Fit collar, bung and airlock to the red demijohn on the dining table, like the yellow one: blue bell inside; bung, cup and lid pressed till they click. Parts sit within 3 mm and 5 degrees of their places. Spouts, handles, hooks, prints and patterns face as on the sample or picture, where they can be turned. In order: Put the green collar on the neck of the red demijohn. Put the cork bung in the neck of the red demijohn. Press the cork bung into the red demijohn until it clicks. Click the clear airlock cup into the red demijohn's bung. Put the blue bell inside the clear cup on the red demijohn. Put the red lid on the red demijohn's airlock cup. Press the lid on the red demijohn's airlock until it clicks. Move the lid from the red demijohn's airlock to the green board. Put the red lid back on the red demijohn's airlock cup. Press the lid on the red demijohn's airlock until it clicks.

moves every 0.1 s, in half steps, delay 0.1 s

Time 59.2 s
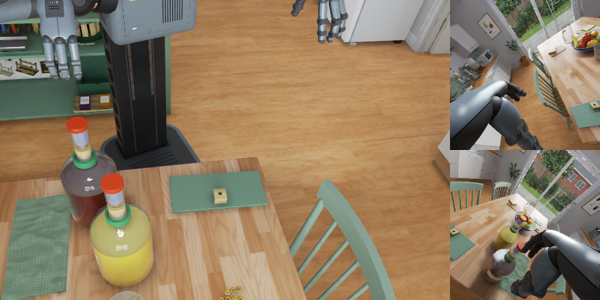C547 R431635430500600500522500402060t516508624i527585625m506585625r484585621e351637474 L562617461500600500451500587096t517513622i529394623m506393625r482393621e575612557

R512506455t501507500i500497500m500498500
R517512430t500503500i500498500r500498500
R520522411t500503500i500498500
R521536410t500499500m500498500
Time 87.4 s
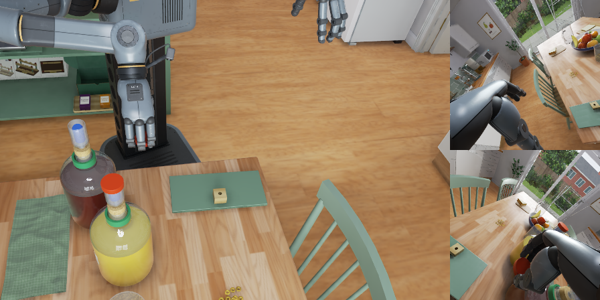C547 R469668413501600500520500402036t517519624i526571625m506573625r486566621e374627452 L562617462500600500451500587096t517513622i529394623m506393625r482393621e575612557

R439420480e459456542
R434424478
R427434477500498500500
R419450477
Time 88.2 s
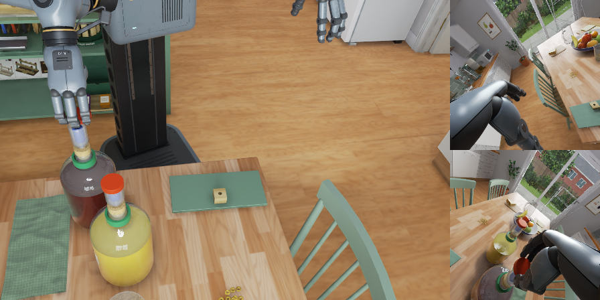C547 R439647404501600500521500402035t517520623i526571625m506573625r486566621e356614474 L561617462500600500451500587096t517513622i529394623m506393625r482393621e575612557

R494506498t501506499i500496499m500496499
hold
R500500500
hold
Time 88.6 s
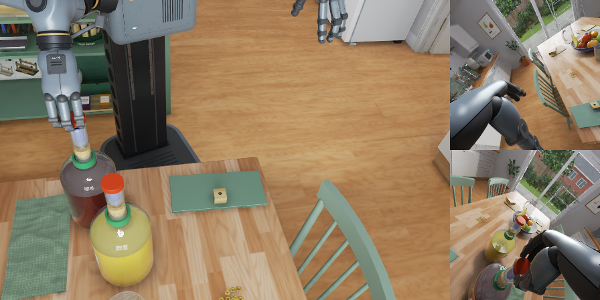C547 R437648403500600500521500402036t517519623i526571625m506572625r486566621e355614476 L562617462500600500451500587096t517513622i529394623m506393625r482393621e575612557

R500504500499500502500
R502508501
R502512501502500501500
R502514501
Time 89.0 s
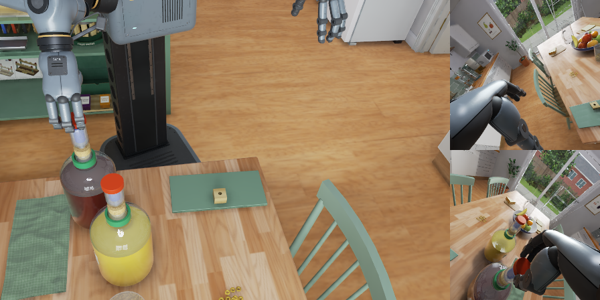C547 R437649403500600500521500402036t517519623i526571625m506572625r486566621e355614476 L562617462500600500451500587096t517513622i529394623m506393625r482393621e575612557

R500516500
R500516500
R498510499
R500504500
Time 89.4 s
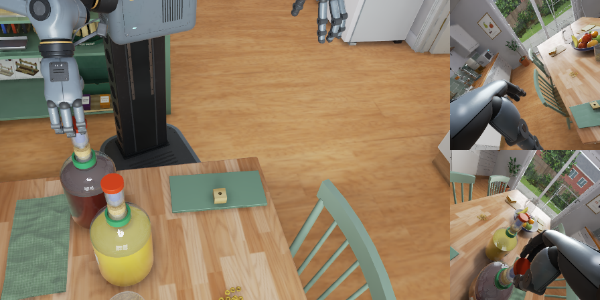C547 R437653403499600501521501402036t517519623i526570624m506572625r486566621e355614476 L562617462500600500451500587096t517513622i529394623m506393625r482393621e575612557

hold
hold
R500500500t500506499i500498500m500498499
R500498500t500502500i500499500m500499500
R500492500t500499500i500501500m500501500r500501500
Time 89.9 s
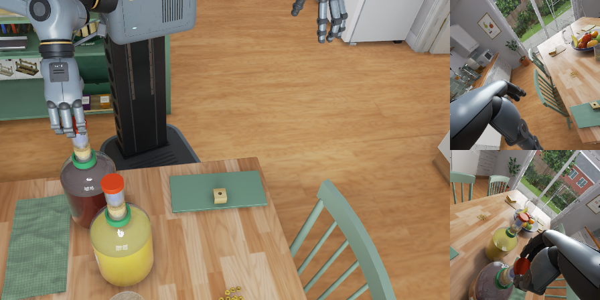C547 R437653403500600501521501402036t517519623i526571625m506573625r486566621e355614476 L562617462500600500451500587096t517513622i529394623m506393625r482393621e575612557

R500486500t500498500i500501500m500501500r500502500
R500480500498500499500t500498500i500502500m500502500r500503500
R497480501t500498500i500503500m500503500r500503500
R497488501t500498500i500503500m500503500r500503500
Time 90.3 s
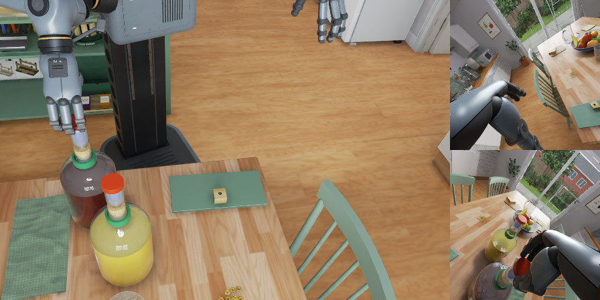C547 R437649403500600500521500402040t517517624i526572625m506574625r485568621e355614476 L562617462500600500451500587096t517513622i529394623m506393625r482393621e575612557

Rt500499500i500503500r499508500
Ri500503500
Rt500501500
Rt500504500i500497500m500497500r500496500
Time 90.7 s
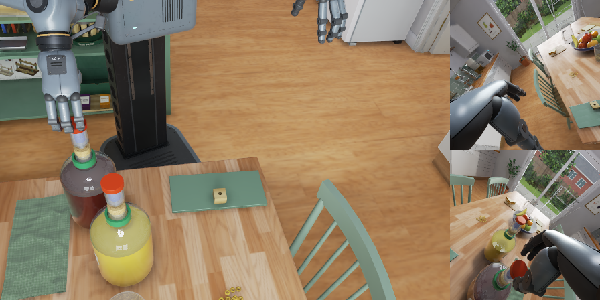C547 R437649403500600500521500402044t517516624i526576625m506577625r485576621e355614476 L562617462500600500451500587096t517513622i529394623m506393625r482393621e575612557

Rt500510500i499491500m500491500r501489500
R499502502t500512500i499488500m500488500r501488500
R500504500t500505500i500495500m500495500r500496500
Rt500507499i500496499m500498499r500496500
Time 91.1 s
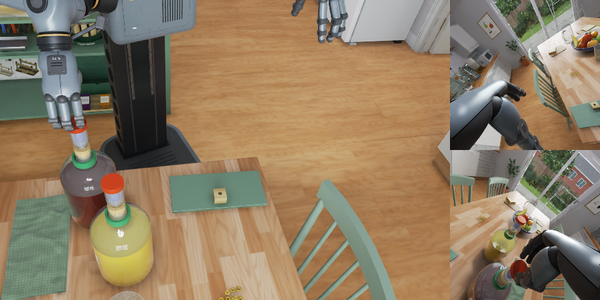C547 R437649404500600500521500402025t517526624i525567625m506567625r486566621e355614476 L562617462500600500451500587096t517513622i529394623m506393625r482393621e575612557

R500502500t499500500i500498500m500497500
R499502502t500503500i500497500m500496500
R499504502t500502500i500499500m500499500
R500504500t501513497i499493498m500497499
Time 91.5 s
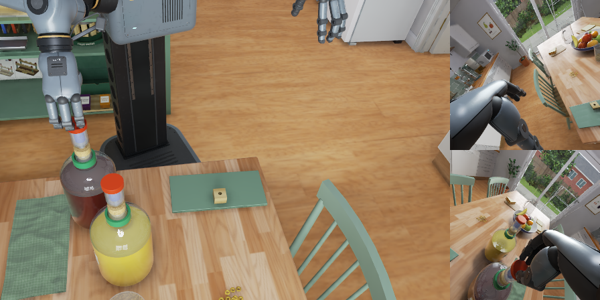C547 R437649404500600500521500402019t517529623i525564625m506564625r486563621e355614476 L562617462500600500451500587096t517513622i529394623m506393625r482393621e575612557

R500508500t500501500i500499500m500499500
R500512500t501506498i500497499m500497499
R498514499t500504499i500498500m500497500
R498520499t500501500i500500501m500499500
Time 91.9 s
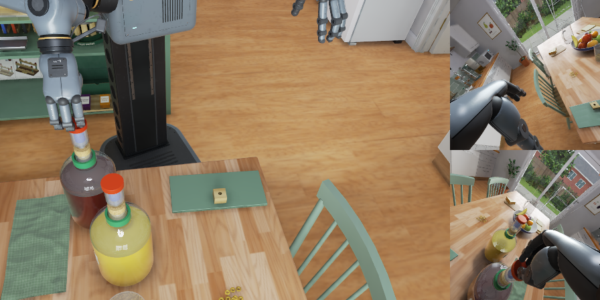C547 R437650404500600500521500402010t517535622i525560623m506562624r486563621e354614477 L562617462500600500451500587096t517513622i529394623m506393625r482393621e575612557

R498522499i500499500m500499500
R497526501
Rt500498501i500501500m500500501
Rt500497501
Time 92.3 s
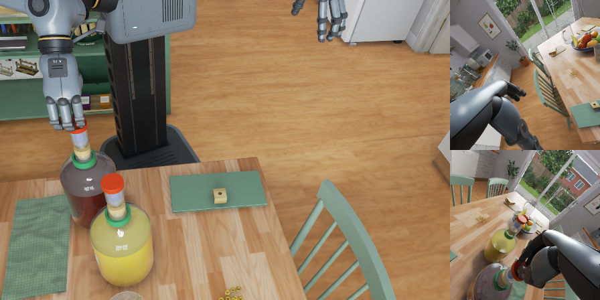C547 R437651404500600499521498402007t517537622i525560623m506561623r486563621e354614477 L562617462500600500451500587096t517513622i529394623m506393625r482393621e575612557

Rt500496502i500502501m500501501
hold
R500524500t500495502
R500520500
R498516499i500502501
R498510499
R500504500i500503501
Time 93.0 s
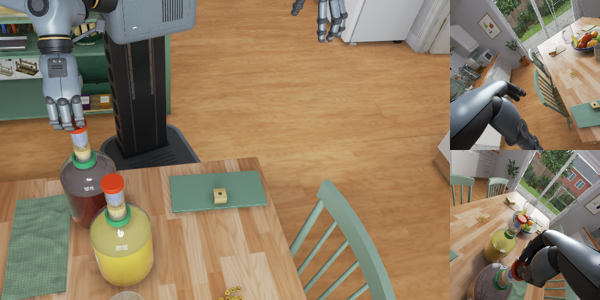C547 R437650403500600499521499402007t518537622i525560624m506561624r486563621e354614477 L562617462500600500451500587096t517513622i529394623m506393625r482393621e575612557

R500496500t499495501
R500490500
R500490500
Rt500498500i500501500m500501500
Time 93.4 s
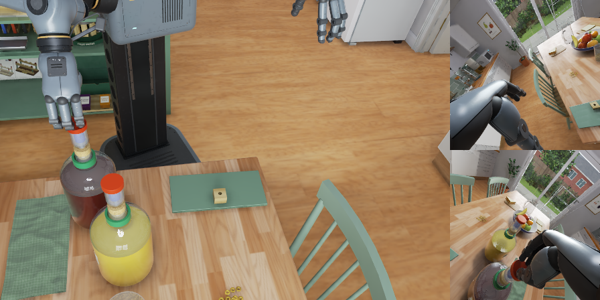C547 R437649403500600500521500402014t517532623i525562625m506562624r486563621e355614476 L562617461500600500451500587096t517513622i529394623m506393625r482393621e575612557

hold
hold
R505482504t500497500i500503500m500503500r500503500
R515464512t500491500i501508500m500508500r499509500
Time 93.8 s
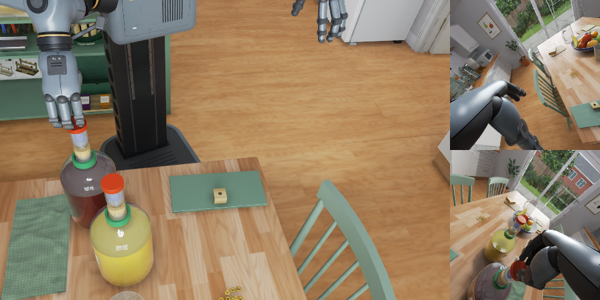C547 R437649404500600500521500402016t517530623i525563625m506563624r486563621e355614476 L562617462500600500451500587096t517513622i529394623m506393625r482393621e575612557

R538456531t500486500i501513500m500513500r499513500
R559460549t500483500i502516500m500516500
R572470559t500482500i502517500m500518500r499515500
R574480559t500486500i501514500m500514500r499513500
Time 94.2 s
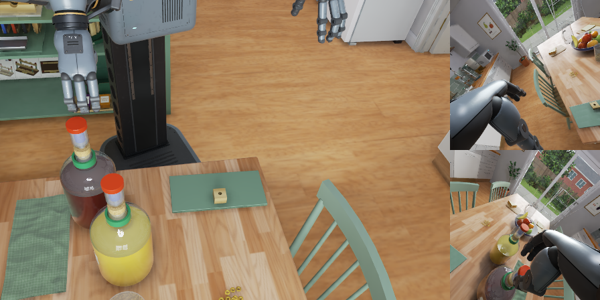C547 R446640412500600500521500402048t517515623i526579625m506579625r485576621e358614472 L562617462501600500451500587096t517513622i529394623m506393625r482393621e575612557

R560490550r499512500e535500462
R542494537
R520498520
R506500507
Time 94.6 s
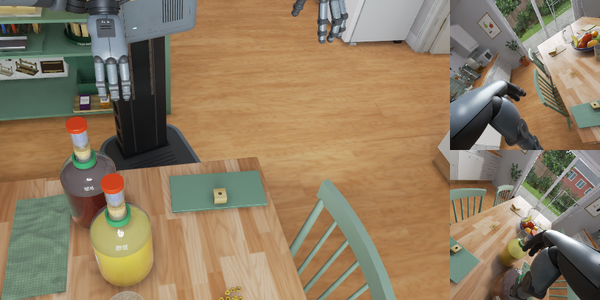C547 R458638421500600500521500402070t517504623i527590625m506590625r484590621e365615463 L562617462500600500451500587096t517513622i529394623m506393625r482393621e575612557

hold
hold
hold
hold
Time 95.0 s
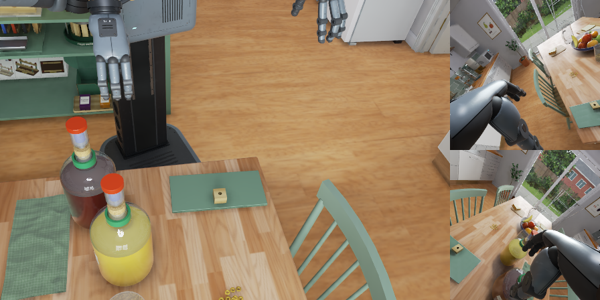C547 R458638421500600500521500402070t517503623i527590625m506590624r484590621e366615462 L562617462500600500451500587096t517513622i529394623m506393625r482393621e575612557

hold
hold
hold
hold
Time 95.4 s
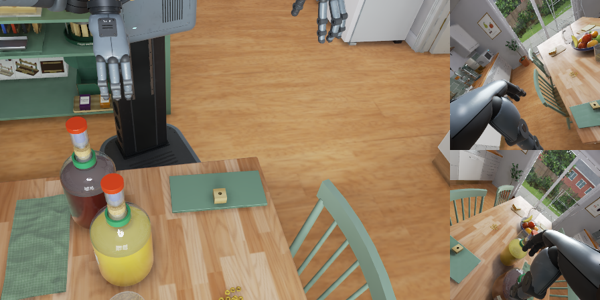C547 R458638421500600500521500402070t517503623i527590625m506590624r484590621e366615462 L562617462500600500451500587096t517513622i529394623m506393625r482393621e575612557

hold
hold
hold
hold
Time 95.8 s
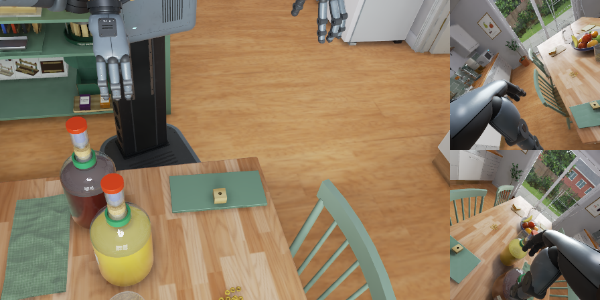C547 R458638421500600500521500402070t517503623i527590625m506590624r484590621e366615462 L562617462500600500451500587096t517513622i529394623m506393625r482393621e575612557

done
